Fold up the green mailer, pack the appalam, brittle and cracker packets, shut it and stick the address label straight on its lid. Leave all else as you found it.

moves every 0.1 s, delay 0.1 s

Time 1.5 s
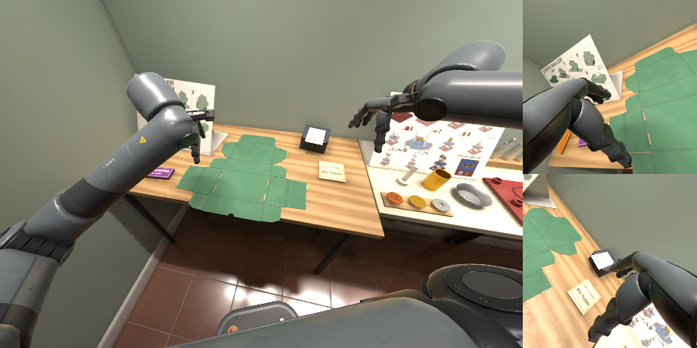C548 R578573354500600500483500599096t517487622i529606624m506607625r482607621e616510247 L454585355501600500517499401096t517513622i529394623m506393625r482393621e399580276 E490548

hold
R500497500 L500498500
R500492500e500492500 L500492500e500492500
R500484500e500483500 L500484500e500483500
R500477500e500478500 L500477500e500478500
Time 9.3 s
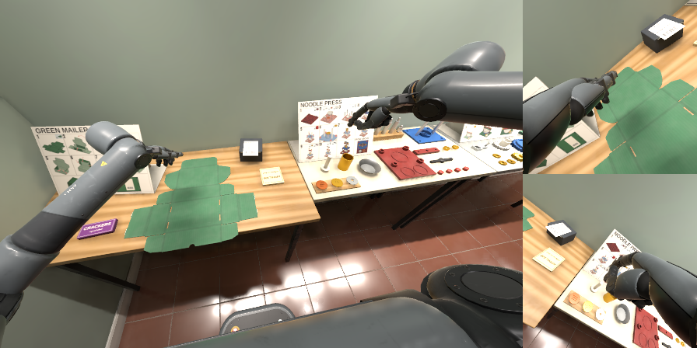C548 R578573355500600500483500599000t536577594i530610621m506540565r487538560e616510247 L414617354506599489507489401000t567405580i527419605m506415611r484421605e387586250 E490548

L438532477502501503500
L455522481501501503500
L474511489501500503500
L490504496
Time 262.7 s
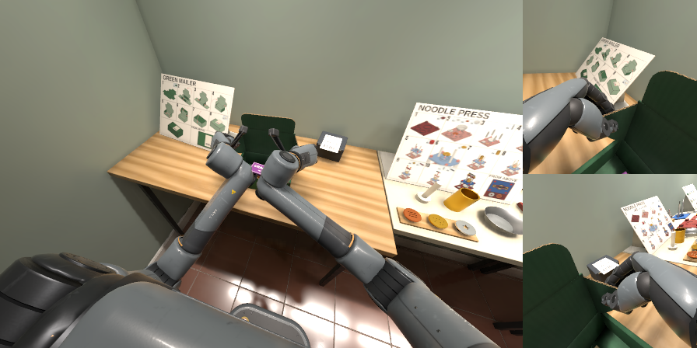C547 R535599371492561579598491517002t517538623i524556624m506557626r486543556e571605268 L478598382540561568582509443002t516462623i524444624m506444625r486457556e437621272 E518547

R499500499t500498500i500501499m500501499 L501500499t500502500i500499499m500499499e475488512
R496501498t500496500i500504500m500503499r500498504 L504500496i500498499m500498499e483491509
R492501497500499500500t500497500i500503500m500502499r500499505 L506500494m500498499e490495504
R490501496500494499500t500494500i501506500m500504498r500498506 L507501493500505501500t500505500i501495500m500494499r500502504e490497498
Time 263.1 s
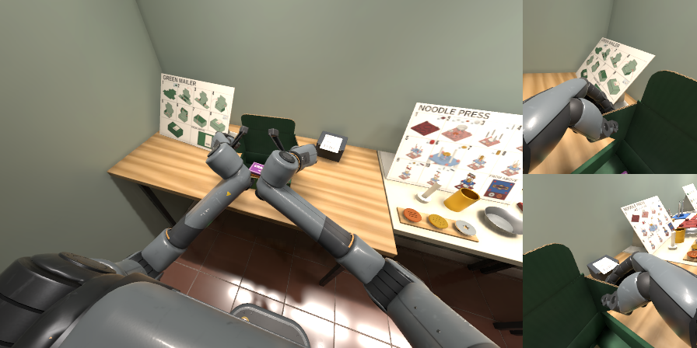C547 R534599370491561579598491518009t516536623i525561624m506562625r487542558e570605268 L479599381540561568582509443006t516464623i525441624m506441625r486457556e427616276 E518547

R490501496499489498500t500496500m500502498r500499505 L508501492500511503500i500495500r500501505e486496494
R492500497499485497500t500494500i501506499m500505498r500499505 L507501493500516504500t500507500i501493500m500492499r500501505
R492500497499483496500i500504499m500503499 L506501494501518504500t501505501i500496500m500497501r500501505
R494501498500482495500t500495500i500503499m500503500 L505501496501519504500t501505501i500496500m500497501r500501505
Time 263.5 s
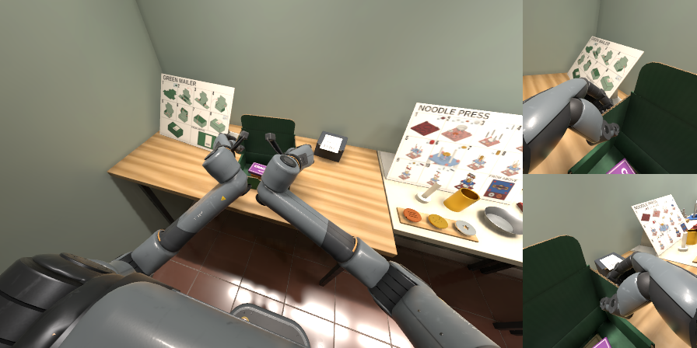C547 R530600369482562576594489531020t516531623i526569625m506566623r487540564e574606266 L481599378547563562573512433019t516469623i525432624m506435624r487458561e421615275 E518547

R496500499500481496500m500501501r500500501 L503501497500519504500r500501504
R499500499499481496500 L500501499500518504500t500502500
R503499499499481496500t501502500i500501500m500502501e528493491 L496500501501518504500t500502500i500503500e471480498
R507499498499483497500t501507499i500498500m500499500r500500499 L492500502501516503500e470478498
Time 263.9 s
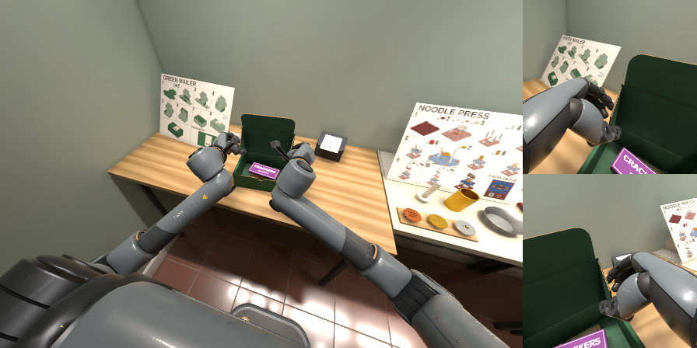C547 R528600368467565568581483556030t516526623i526576624m506569624r487540566e583606262 L483600377559565548551517415028t517474624i526426625m506432625r487460566e411610272 E518547

R511499497500486497500t501506499i500496500r500500497 L489500502500514503500i500505499e474478498
R513500497500487497500t500505499m500497499 L487500501500513503500i500505499e476477497
R513499497500487497500t500501500i500498500m500499500r500500497 L487499502501513503500m500499500e476474498
R513499496499488497500t499492501i499494500m500501500r500500503 L487499502501512503500i500504500
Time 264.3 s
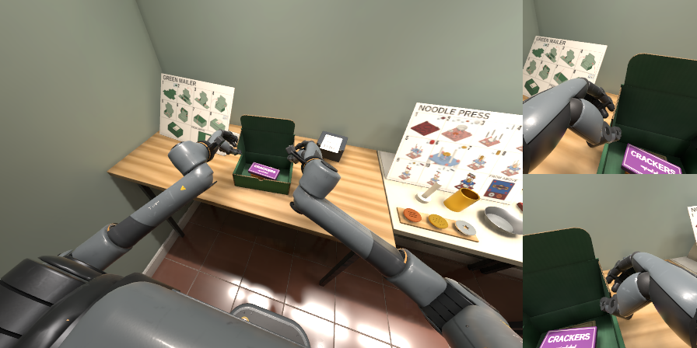C547 R532600366455568559566480573022t517532622i526574624m506568624r487540564e595602257 L479600377565568535530519407028t517475624i526429624m506432625r487460566e400600271 E518547

R513500496499488497500i499494500m500503501 L487500502500512503500t500501500i500502500
R511500498500487497500t500493501i499494501m500502501 L489500502501513503500
R508500499501486496500i500497500 L492500502502514503500t500501500i500499500m500499500
R506500500501485496500i500501500m500501500 L494500502502515503500i500498500
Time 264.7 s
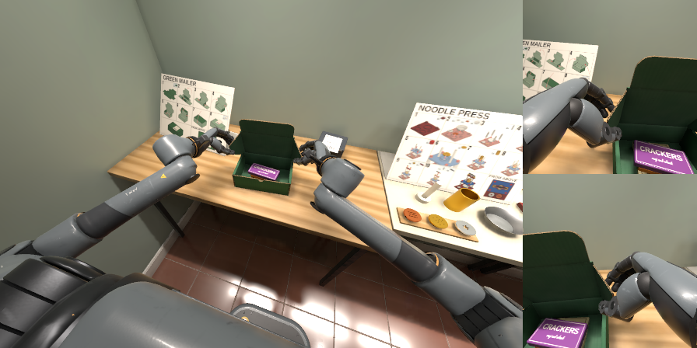C547 R537600365448570549550478584027t516525623i526569625m506569625r487540567e604597253 L474600378567570523510522403028t517476624i525432624m506431625r487460566e390587271 E518547

R506501500501485496500t500499500e520478498 L494500503502515504500t500501500i500498500m500499500
R506501500501485496500i500502500 L495501502502515504500
R506500500501486496500t500499500i500501500m500501500 L495501502502514503500t500501500m500499500
R506500499501488497500t500499500i500501500e508487499 L492500503502511503500t500501500e501445516
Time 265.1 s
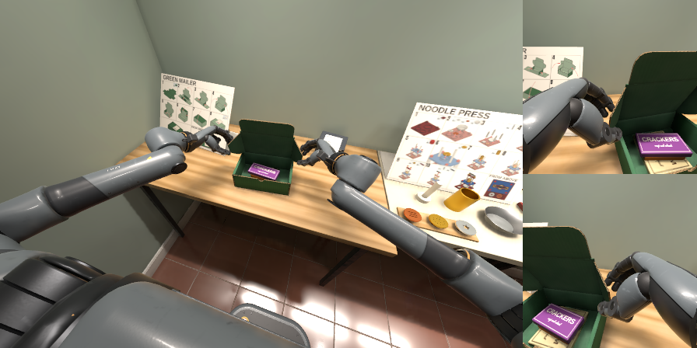C547 R539601364443573538528474592030t517523624i526570625m506570625r487540567e612588252 L472600378567573510487525404031t517477624i526429624m506430625r487460566e384565277 E518547

R505500499500490497500e511478501 L492499504502508503500e503474509
R504500500500491497500t500499500i500501500m500501500 L495499502501508502500t500502500i500499500m500499500e501505503
R509498504500489497500t500497500i500503500m500503500 L492497508500510503500t500503500i500497500m500497500e503528505
R515496509499488497500t500499500i500501500m500501500 L488495515500512504500t500501500i500499500m500499500e507536510
